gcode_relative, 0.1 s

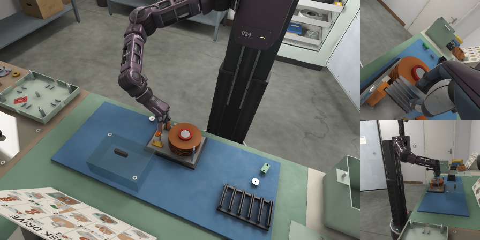R 451 -229 139, 0 8 -100, -5 100 8, 4, tips 13 31 104, 19 48 105, 5 47 105, -9 36 47, -18 35 43. Base. Camera 985 29 799, -63 -22 -74, -38 92 5

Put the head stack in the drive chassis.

G91 G1 X-0.1 Y-0.6 Z-2.3 A0.0 B0.0 C0.0 S0.0
